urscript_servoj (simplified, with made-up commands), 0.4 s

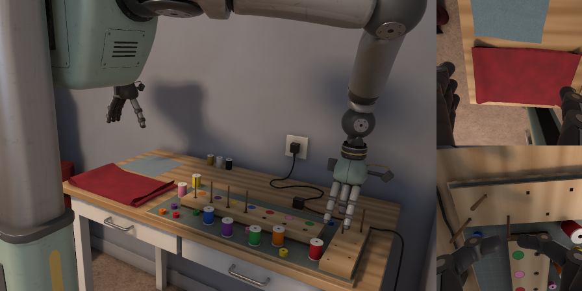R joints 83 67 -118 88 -56 -2 -70, 455 -484 95, 0 0 -100, -100 -2 0, 16, tips 0 -18 129, 23 102 129, 0 16 131, -23 103 129. L joints 102 55 -120 108 -69 0 -128, 480 318 213, 0 0 -100, 0 -100 0, 126, tips 0 76 145, 23 -74 147, 0 -74 147, -23 -74 147. Torso joints 824. Base. Camera -423 -632 501, 82 50 -28, 53 -85 3
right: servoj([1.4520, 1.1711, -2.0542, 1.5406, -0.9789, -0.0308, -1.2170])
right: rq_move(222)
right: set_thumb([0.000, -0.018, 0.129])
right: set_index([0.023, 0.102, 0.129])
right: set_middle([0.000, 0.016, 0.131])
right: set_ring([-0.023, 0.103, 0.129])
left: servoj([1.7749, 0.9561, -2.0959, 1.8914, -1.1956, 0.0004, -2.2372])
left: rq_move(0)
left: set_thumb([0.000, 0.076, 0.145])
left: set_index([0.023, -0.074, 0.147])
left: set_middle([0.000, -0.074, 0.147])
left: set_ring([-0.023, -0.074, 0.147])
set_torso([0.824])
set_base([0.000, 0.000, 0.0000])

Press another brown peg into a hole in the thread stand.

right: servoj([1.4136, 1.1501, -2.0575, 1.5109, -0.9388, -0.0308, -1.2216])
right: rq_move(248)
right: set_thumb([0.000, -0.012, 0.129])
right: set_middle([0.000, 0.009, 0.131])
right: set_ring([-0.023, 0.102, 0.130])
left: servoj([1.7751, 0.9568, -2.0959, 1.8923, -1.1957, 0.0000, -2.2369])
set_base([0.000, 0.000, 0.0002])
